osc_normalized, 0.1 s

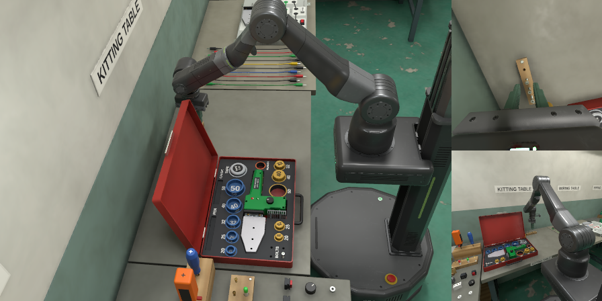R 679 -73 81, 0 0 -100, -98 18 0, 26. Base. Camera 313 1118 1191, 15 -68 -72, -99 -12 -9

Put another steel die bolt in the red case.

[0.000, 0.002, -0.035, -0.009, 0.001, 0.000, 0.52, 0.000, 0.000, 0.000]
